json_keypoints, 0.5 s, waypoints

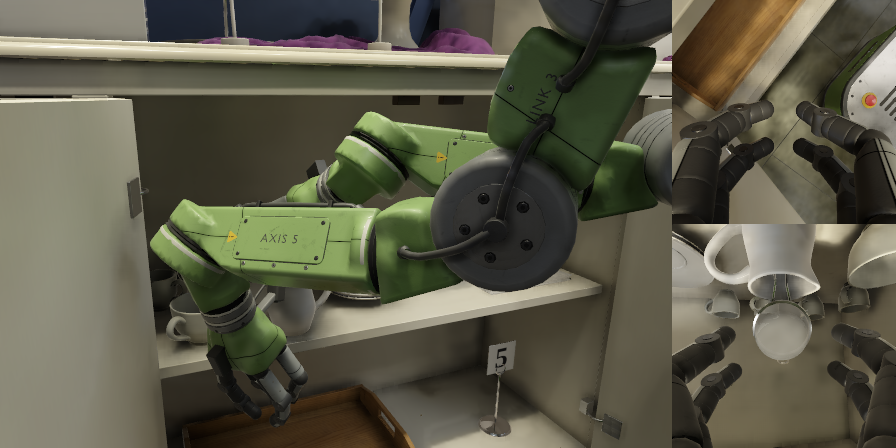R 469 277 166, 82 21 -53, -25 97 0, 79, tips 18 -48 147, 18 47 147, -18 47 147, -18 -47 147. L 327 337 -21, 18 -31 -93, -75 -66 7, 18, tips 18 17 146, 18 -16 147, -18 -16 147, -18 16 147. Camera -227 420 363, 93 -28 -25, -29 -96 0
{"right": {"points": [370.4, 250.9, 230.2, 481.2, 228.8, 166.2, 456.0, 324.6, 166.1], "thumb": [18.4, -47.7, 146.5], "index": [18.4, 47.4, 146.7], "middle": [-18.4, 47.4, 146.7], "ring": [-18.4, -47.4, 146.7]}, "left": {"points": [305.5, 374.1, 91.5, 313.2, 325.0, -19.3, 341.4, 349.7, -21.9], "thumb": [18.4, 17.1, 146.4], "index": [18.4, -16.4, 146.6], "middle": [-18.4, -16.4, 146.6], "ring": [-18.4, 16.4, 146.6]}}

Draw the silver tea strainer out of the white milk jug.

{"right": {"points": [411.1, 259.7, 202.3, 522.9, 239.3, 141.1, 498.9, 331.3, 140.5], "thumb": [18.4, -43.7, 146.5], "index": [18.4, 44.4, 146.7], "middle": [-18.4, 44.4, 146.7], "ring": [-18.4, -44.4, 146.7]}, "left": {"points": [304.8, 374.6, 91.1, 312.4, 325.4, -19.7, 340.7, 350.2, -22.3], "index": [18.4, -17.4, 147.0], "middle": [-18.4, -17.4, 147.0], "ring": [-18.4, 17.4, 147.0]}}
